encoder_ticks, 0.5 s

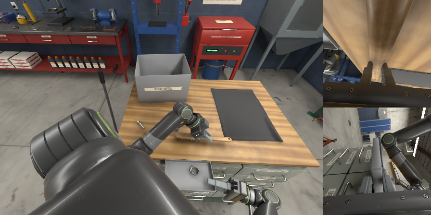R joints 16 -10 62 75 -111 -13, 366 58 996, -50 86 -1, 0 1 100, 20. L joints 10 14 109 45 -87 -34, 512 175 1037, 38 -55 -74, 76 64 -8, 19. Torso joints 907. Camera 109 61 1619, 46 51 -73, 74 -67 0
2230,1931,2752,2902,787,1896,20,2161,2209,3284,2565,1063,1660,19,907

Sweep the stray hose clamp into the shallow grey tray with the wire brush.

2241,1935,2710,2899,796,1865,0,2129,2436,3217,2745,1211,1610,0,907
